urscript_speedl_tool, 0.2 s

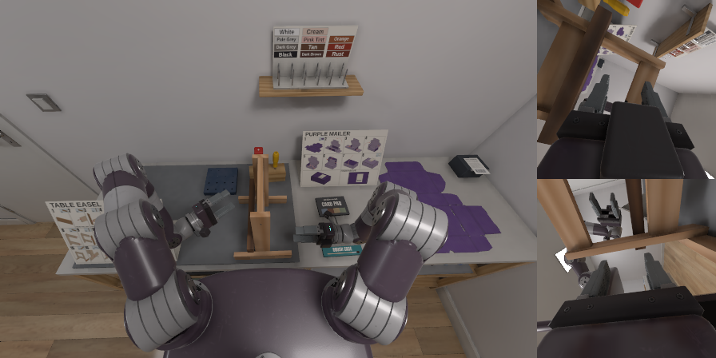R 106 720 287, -100 0 -3, 0 100 0, 60. L -151 662 399, 77 3 64, -14 -97 21, 59. Base. Head -1 53. Camera 925, 0 80 60, 100 0 0

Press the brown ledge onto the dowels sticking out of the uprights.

halt
